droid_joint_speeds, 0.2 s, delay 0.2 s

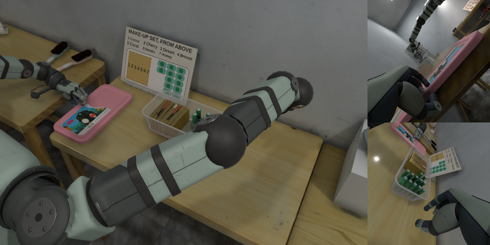R joints 115 36 40 50 33 -63 -115, 609 -314 147, 1 0 -100, 35 94 0, 13, tips 13 21 105, 13 57 106, 5 37 62, -8 34 55. L joints 77 64 66 72 -1 -70 -123, 470 281 0, 7 -59 -80, -8 80 -60, 9, tips 14 -24 90, 15 -55 91, 5 -37 62, -8 -34 55. Torso joints 619. Base. Camera -13 -536 795, 56 42 -71, 59 -81 -1

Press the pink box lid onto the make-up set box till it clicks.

[0.00, 0.00, 0.00, 0.00, 0.00, 0.00, 0.00, 0.84, 0.000, 0.000, 0.000, 0.000, 0.000, 0.000, 0.000, 0.000, 0.000, 0.000, 0.000, 0.000, 0.03, 0.02, -0.01, 0.03, 0.01, 0.01, 0.00, 1.00, 0.000, 0.000, 0.000, 0.000, 0.000, 0.000, 0.000, 0.000, 0.000, 0.000, 0.000, 0.000, 0.000, 0.000, 0.000, 0.00]
